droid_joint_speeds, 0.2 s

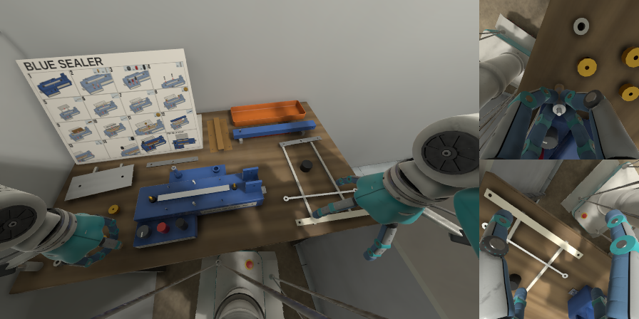R joints -15 1 -15 121 -3 -107 -81, 243 -232 121, 0 -1 -100, 0 100 -1, 126, tips 0 -73 123, 72 0 123, 0 72 123, -72 0 123. L joints -22 16 -16 114 10 -89 -85, 199 293 50, -1 0 -100, 17 99 0, 8, tips 0 11 123, 11 0 123, 0 -11 123, -11 0 123. Torso joints 650. Base. Head 0 55. Camera 147 0 453, 57 0 -82, 0 -100 0

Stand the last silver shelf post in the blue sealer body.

[0.00, 0.00, 0.00, -0.01, 0.00, 0.00, 0.00, 0.00, 0.000, 0.000, 0.000, 0.000, 0.000, 0.000, 0.000, 0.000, 0.000, 0.000, 0.000, 0.000, 0.04, -0.04, 0.04, 0.38, 0.00, -0.42, -0.04, 1.00, 0.000, 0.000, 0.000, 0.000, 0.000, 0.000, 0.000, 0.000, 0.000, 0.000, 0.000, 0.000, 0.001, 0.000, 0.000, 0.00, 0.00, 0.00]
